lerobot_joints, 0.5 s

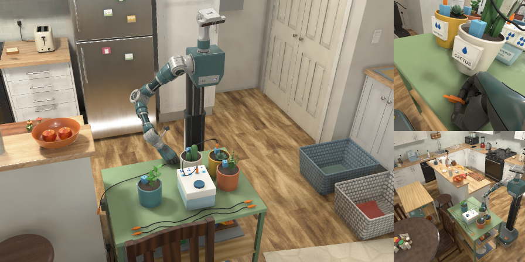R joints -27 41 7 102 82 -52 -31, 328 -264 -4, -16 39 -91, 92 39 0, 2, tips 19 34 106, 19 57 108, 7 44 71, -10 41 63, -22 40 57. Torso joints 845. Base. Camera 2091 -750 1374, -80 28 -54, 32 95 2
{"j1.pos": -27.3, "j2.pos": 40.9, "j3.pos": 7.0, "j4.pos": 101.8, "j5.pos": 81.8, "j6.pos": -52.2, "j7.pos": -30.8, "grip.pos": 2, "thumb_x.pos": 18.7, "thumb_y.pos": 33.7, "thumb_z.pos": 106.1, "index_x.pos": 19.0, "index_y.pos": 57.1, "index_z.pos": 107.6, "middle_x.pos": 6.7, "middle_y.pos": 43.8, "middle_z.pos": 70.6, "ring_x.pos": -9.6, "ring_y.pos": 41.0, "ring_z.pos": 62.7, "little_x.pos": -21.7, "little_y.pos": 39.7, "little_z.pos": 56.8, "t1.pos": 844.7, "forward.pos": 0.0, "left.pos": 0.0, "turn_left.pos": 0.0}

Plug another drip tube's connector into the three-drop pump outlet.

{"j1.pos": -27.7, "j2.pos": 35.9, "j3.pos": 14.5, "j4.pos": 106.8, "j5.pos": 77.3, "j6.pos": -61.3, "j7.pos": -28.0, "grip.pos": 0, "thumb_x.pos": 17.9, "thumb_y.pos": 38.3, "thumb_z.pos": 104.2, "index_x.pos": 19.6, "index_y.pos": 52.3, "index_z.pos": 105.6, "middle_x.pos": 6.7, "middle_y.pos": 43.7, "middle_z.pos": 70.1, "ring_x.pos": -9.6, "ring_y.pos": 41.0, "ring_z.pos": 62.9, "little_x.pos": -21.5, "little_y.pos": 39.7, "little_z.pos": 56.9, "t1.pos": 844.8, "forward.pos": 0.0, "left.pos": 0.2, "turn_left.pos": 0.0}
